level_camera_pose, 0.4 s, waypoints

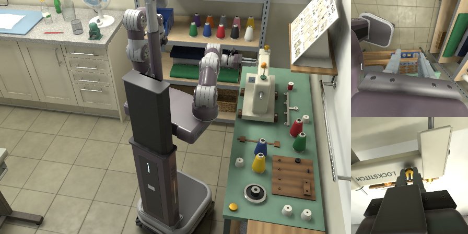R 419 1186 1770, 98 0 -21, 21 0 98, 19. L -129 1091 1763, 5 99 13, 36 -14 92, 44. Base. Camera 1418, -3 67 74, 100 4 0
R605797693598500479521500598019 L468773691505599513536486592044 B500500500

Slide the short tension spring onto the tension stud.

R605797693598500479521500598034 L468773691505599513537486592044
